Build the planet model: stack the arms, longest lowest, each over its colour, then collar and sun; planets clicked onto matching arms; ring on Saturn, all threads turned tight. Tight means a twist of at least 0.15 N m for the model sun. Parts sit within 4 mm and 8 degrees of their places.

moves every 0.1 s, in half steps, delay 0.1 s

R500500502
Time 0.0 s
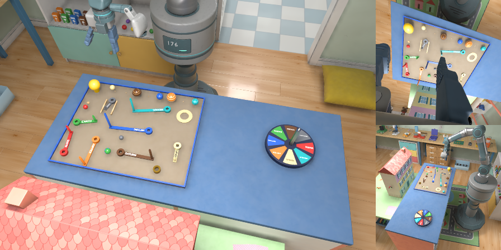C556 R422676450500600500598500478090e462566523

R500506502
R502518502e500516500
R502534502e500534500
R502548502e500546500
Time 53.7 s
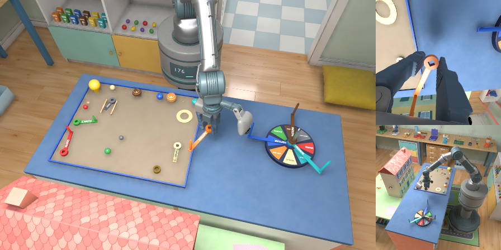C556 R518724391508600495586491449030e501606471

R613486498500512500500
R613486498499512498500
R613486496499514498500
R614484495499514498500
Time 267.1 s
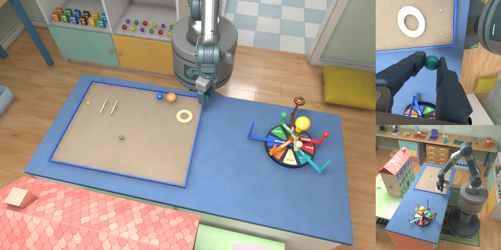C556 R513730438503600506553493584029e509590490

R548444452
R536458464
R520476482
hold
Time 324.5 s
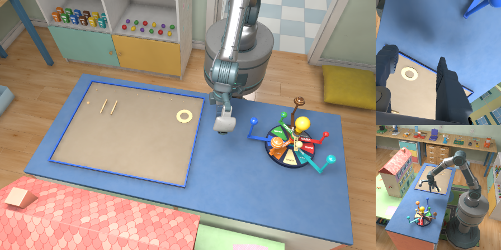C556 R520728410501600500503500400079e537596473

R416540549500562502504
R416540549500562502500
R416542547503560501503
R421542544503556501500
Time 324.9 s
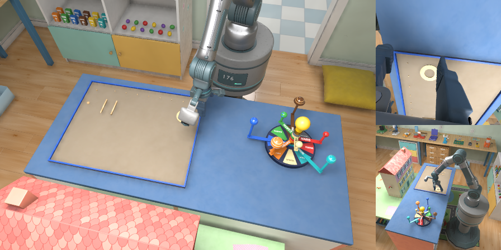C556 R503735420501600500459500409086e527598473

R428540539501550502500
R448538530501538502500
R468534517501524502500
R484522507
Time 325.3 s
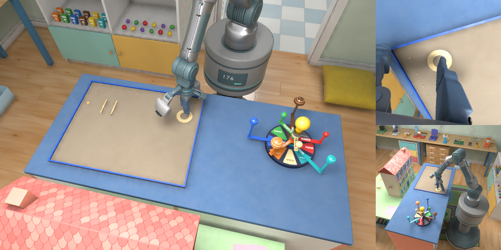C556 R489743429501600500430501429089e517601473

hold
R497502500500500500500
R499504499
hold
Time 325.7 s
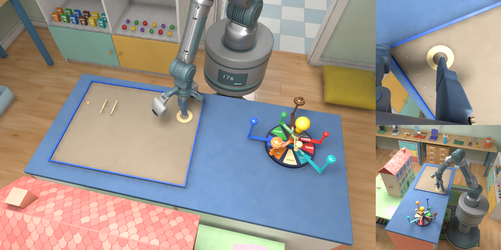C556 R487745430501600500426501432089e516603472

hold
hold
R499516499
R499530499
R499534499
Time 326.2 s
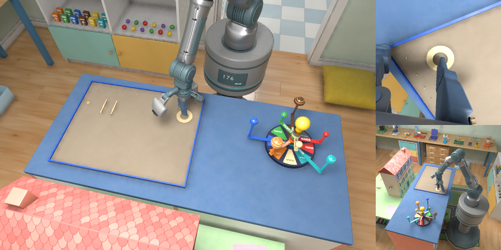C556 R487747430501600500426501432089e515603472

R499528499
R500520506
R503512514
R508506527
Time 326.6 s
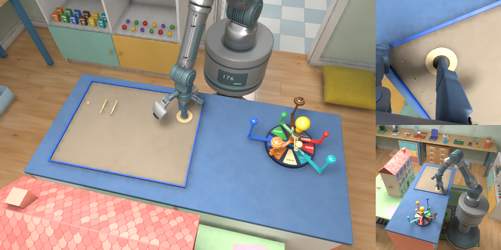C556 R487752430501600500426501432089e513606469

R511504538
R511502541
R511502535500500500500
R506502520
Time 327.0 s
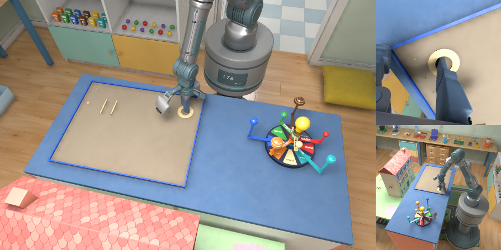C556 R490752438501600500426500432089e514604472

R502504507
hold
hold
hold
R504504504
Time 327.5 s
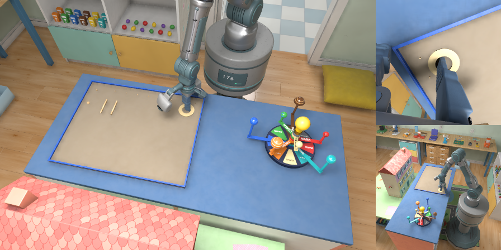C556 R490752440501600500426500432089e514603473

R509504511
R512502514
R512502511
R509502508
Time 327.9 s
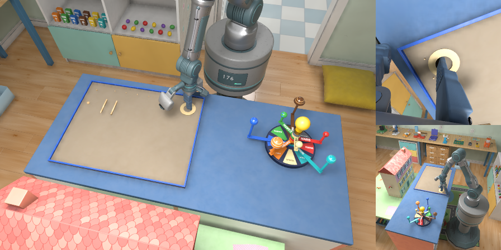C556 R492752442501600500426500432089e515602474

R506504505
R503504503
R501502501
hold
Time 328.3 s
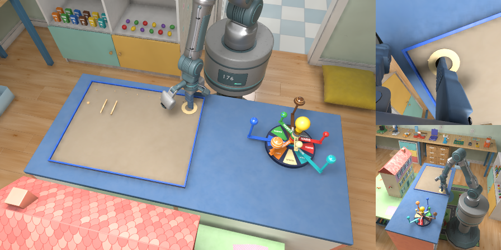C556 R494752443500600500426500432089e516601474

R501500501
R501498501
R502496504501502501500
R500498506503514500500
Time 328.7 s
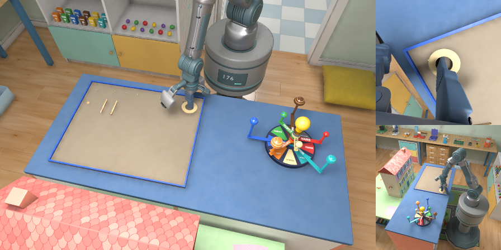C556 R494751443500600500426500432089e516601475

R497502506501526499500
R495504506501536498500
R495504506500538500500
R496504507500540500500
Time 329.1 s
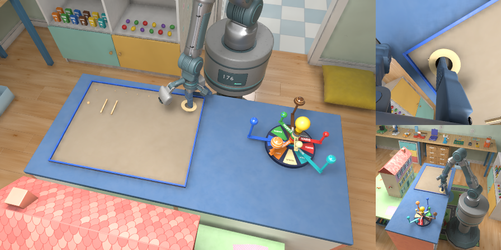C556 R493751444500600500415500448089e516600476

R496504507501540498500
R497504507503540499500
R497504507503538499500
R498504506500526500500
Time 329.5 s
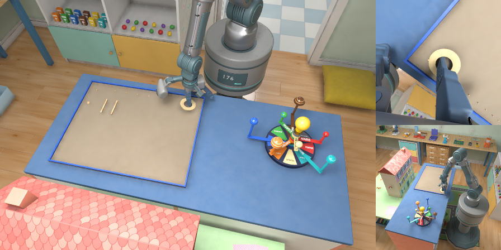C556 R493751445500600500404500474089e515600476

hold
R496506499
R492506499
R488504498
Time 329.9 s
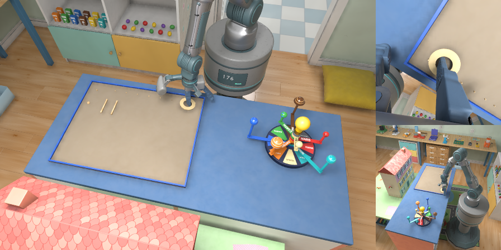C556 R492751446500600499402500482089e515600476

R487498495
R489492496
R491488496
R494492499
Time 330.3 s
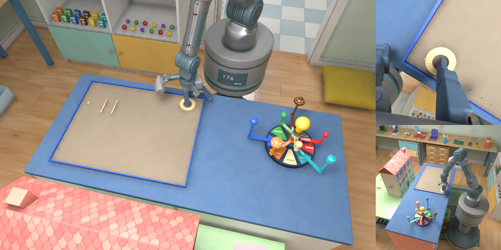C556 R490750445500600500402500481089e515600477

hold
hold
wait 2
R500498498500486500500
R501494496500470500500
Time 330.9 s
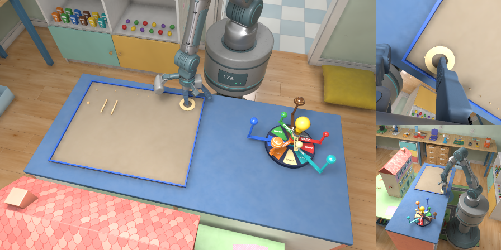C556 R490749445500600500402500481089e515599478

R503492495500456502500
R504496495499446502500
R505498493499440502500
R504500493499438502497
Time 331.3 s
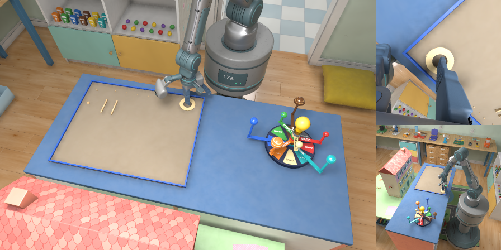C556 R491747445499600499411499454089e517598479

R504500493497438501500
R504500493497440500500
R504500493497440500500
R505500494496438501500
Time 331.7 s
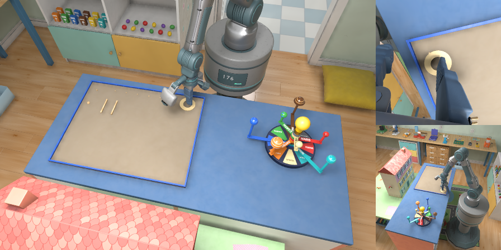C556 R492746443498600497444497417086e518597479

R504500495496438500500
R504502494498438501497
R506502492498438501500
R507502492498438498496
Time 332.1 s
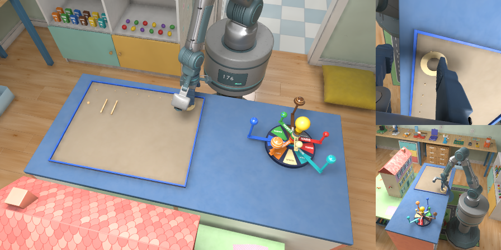C556 R493746443499600495480495402085e519597480

R505502493496438498500
R504502494496438498500
R505502495496438498500
R506502493497438497500
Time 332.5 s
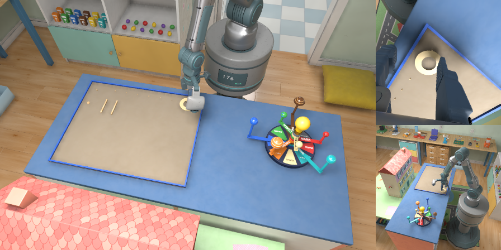C556 R495745441502600493524493403081e519597480

R506502494499438497500
R507502495498440499497
R506502494497444498500
R504504495498450496500
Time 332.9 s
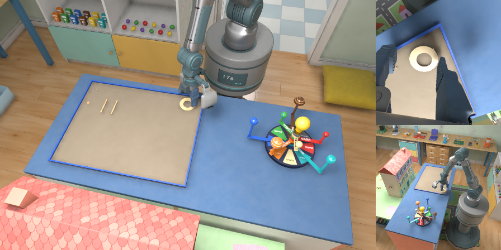C556 R497745440506600493567491426081e518597479

R501504496500460497500
R502502496499472499500
R500502497499484498500
hold
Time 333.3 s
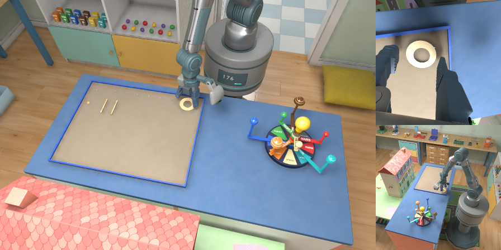C556 R498745440509599494583489445078e518598479

R497504499
hold
hold
R497520499
R496536501
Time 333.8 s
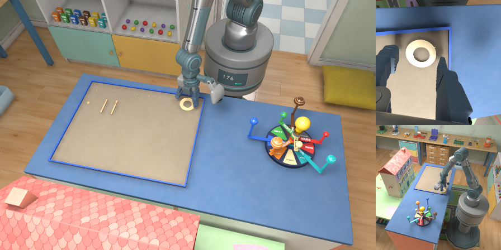C556 R498745440510599494584489447078e518598479

R496540501
R496530501
R496518501
hold
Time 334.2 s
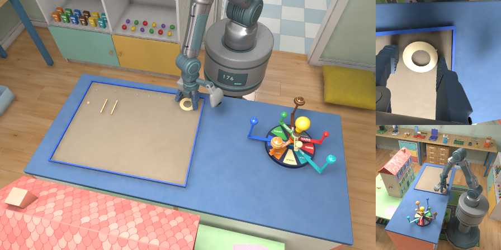C556 R497751440510599494584489447078e514602475

hold
R499504498501500502487
hold
R499504498500500500500
